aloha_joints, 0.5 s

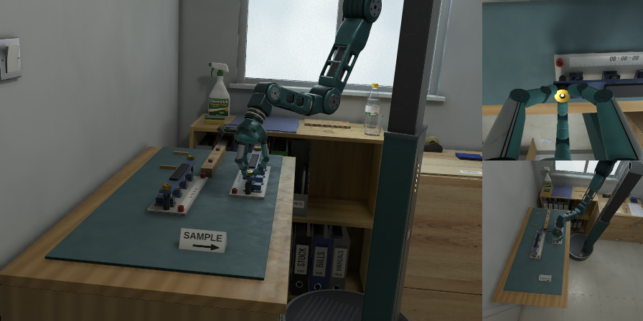R joints -66 20 85 8 -67 168, 265 444 946, 0 0 -100, -22 -98 0, 20, tips 0 -19 152, 16 9 151, -16 9 151. Torso joints 813. Base. Camera -368 1832 1409, 41 -87 -27, -90 -44 5
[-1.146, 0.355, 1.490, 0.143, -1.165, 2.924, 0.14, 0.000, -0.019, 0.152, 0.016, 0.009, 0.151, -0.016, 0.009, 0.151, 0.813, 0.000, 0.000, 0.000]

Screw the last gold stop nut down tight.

[-1.131, 0.364, 1.485, 0.212, -1.188, 2.820, 0.05, 0.000, -0.018, 0.151, 0.015, 0.009, 0.151, -0.015, 0.009, 0.151, 0.814, 0.000, 0.000, 0.000]
